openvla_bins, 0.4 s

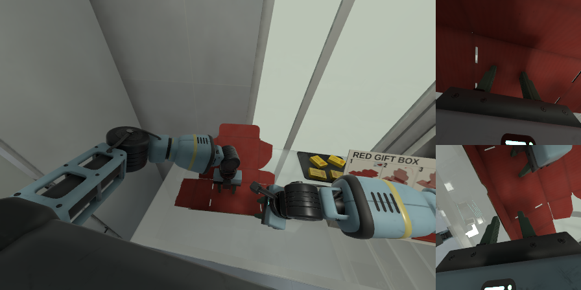R 146 222 508, -21 45 87, 31 -81 50, 40. L 39 205 656, 0 76 65, 99 7 -9, 51. Base. Head 14 40. Camera 595, 0 -76 -65

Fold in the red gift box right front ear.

156 138 106 95 163 204 46 128 128 128 128 128 128 119 128 128 128 128 128
